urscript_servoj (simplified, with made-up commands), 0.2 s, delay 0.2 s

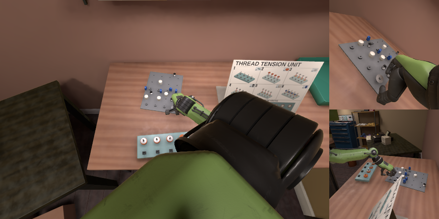R joints -19 28 103 -54 47, 375 -352 39, 0 0 -100, 86 -51 0, 23, tips 16 20 107, 16 74 107, 6 43 74, -10 40 66. Torso joints 849. Base. Head -40 62. Camera 100 -42 785, 36 -30 -88, -64 -77 0
servoj([-0.3321, 0.4820, 1.7959, -0.9487, 0.8170])
rq_move(193)
set_thumb([0.016, 0.020, 0.107])
set_index([0.016, 0.074, 0.107])
set_middle([0.006, 0.043, 0.074])
set_ring([-0.010, 0.040, 0.066])
set_torso([0.849])
set_base([0.000, 0.000, 0.0000])
set_head([-0.6983, 1.0819])

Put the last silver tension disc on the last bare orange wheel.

servoj([-0.3282, 0.4842, 1.7878, -0.9467, 0.8226])
set_thumb([0.016, 0.021, 0.107])
set_index([0.016, 0.074, 0.108])
set_ring([-0.010, 0.040, 0.065])
set_base([0.000, 0.000, -0.0001])
set_head([-0.6968, 1.0819])
